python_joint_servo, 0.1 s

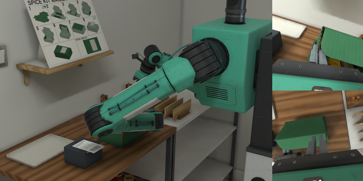R joints 36 19 -44 120 25 -115 54, 533 -95 1034, 39 -1 -92, -1 -100 0, 10. L joints 54 25 -108 109 -27 -94 113, 549 62 924, 97 5 -25, 8 -99 9, 2. Torso joints 757. Base. Camera -468 1474 1652, 51 -80 -31, -84 -54 1
right.servo_j([0.637, 0.329, -0.773, 2.099, 0.431, -2.008, 0.948])
right.gripper.move(0.010)
left.servo_j([0.946, 0.435, -1.879, 1.903, -0.473, -1.648, 1.979])
left.gripper.move(0.002)
torso.move(0.757)
base.move(0.000, 0.000, 0.000)

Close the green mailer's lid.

right.servo_j([0.850, 0.315, -0.898, 1.877, 0.798, -2.018, 1.087])
left.servo_j([0.944, 0.436, -1.876, 1.901, -0.460, -1.646, 1.977])
left.gripper.move(0.000)
base.move(0.000, 0.000, 0.001)
